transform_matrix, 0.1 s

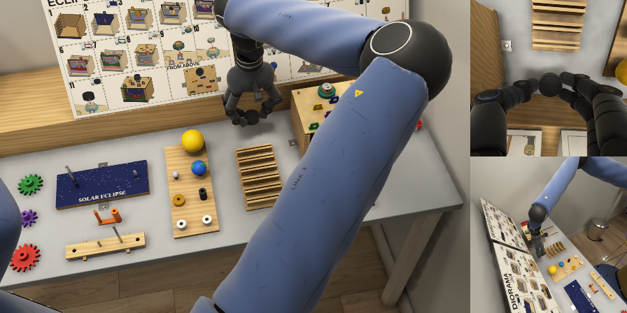R 820 13 80, 0 0 -100, -58 81 0, 31, tips 0 -26 176, 15 26 178, -15 28 178. Base. Camera 52 -385 1096, 50 30 -81, 44 -90 -6
matrix: -0.814 -0.580 -0.002 0.820 -0.580 0.814 0.002 0.013 0.000 0.003 -1.000 0.080; gripper: 0.031; thumb: 0.000 -0.026 0.176; index: 0.015 0.026 0.178; middle: -0.015 0.028 0.178
base: 0.000 0.000 0.000

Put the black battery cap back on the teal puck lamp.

matrix: -0.814 -0.580 -0.004 0.822 -0.580 0.814 0.000 0.011 0.003 0.003 -1.000 0.134; gripper: 0.016; thumb: 0.000 -0.018 0.174; index: 0.015 0.019 0.176; middle: -0.015 0.022 0.176
